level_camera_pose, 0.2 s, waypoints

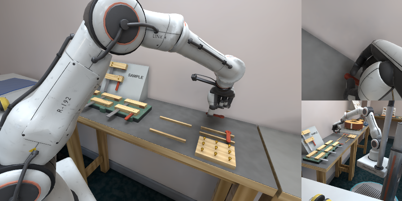R 322 355 636, 0 100 0, 47 0 88, 0, tips 24 50 155, 26 81 157, 10 63 94, -14 59 83, -30 58 76. Base. Camera 392, 3 42 91, 100 -6 0
R580589409500600500547500588000t500500500i500500500m500500500r500500500l500500500 B500500500

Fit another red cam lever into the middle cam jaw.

R573579406499600500540500591000t502512495i502490495m500500499r499501498l500501499
